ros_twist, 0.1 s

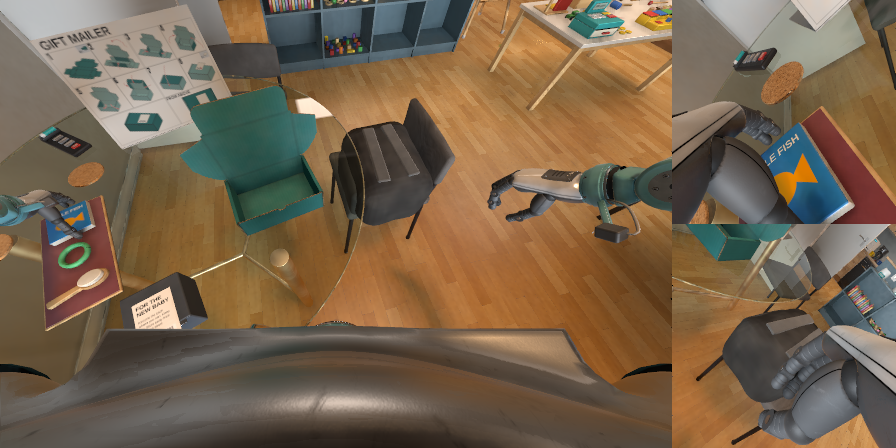R 400 -363 150, 0 0 -100, 82 57 0, 24, tips 15 27 124, 21 66 125, 4 66 125. L 450 726 25, 1 1 -100, -78 -62 -1, 96, tips 15 19 120, 21 -112 120, 4 -113 122. Base. Head 0 62. Camera 144 0 563, 47 0 -88, 0 -100 0

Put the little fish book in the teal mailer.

right_twist: {linear: {x: 0.000, y: 0.000, z: 0.000}, angular: {x: 0.00, y: 0.00, z: 0.00}}
right_gripper: {position: 0.024}
right_thumb: {thumb_x: 0.000, thumb_y: 0.000, thumb_z: 0.000}
right_index: {index_x: 0.000, index_y: 0.000, index_z: 0.000}
right_middle: {middle_x: 0.000, middle_y: 0.000, middle_z: 0.000}
left_twist: {linear: {x: 0.000, y: 0.000, z: 0.000}, angular: {x: 0.00, y: 0.00, z: 0.00}}
left_gripper: {position: 0.096}
left_thumb: {thumb_x: 0.000, thumb_y: -0.047, thumb_z: 0.017}
left_index: {index_x: 0.000, index_y: 0.054, index_z: 0.017}
left_middle: {middle_x: 0.000, middle_y: 0.049, middle_z: 0.007}
cmd_vel: {linear: {x: 0.000, y: 0.000}, angular: {z: 0.00}}
head: {pan: 0.00, tilt: 0.00}
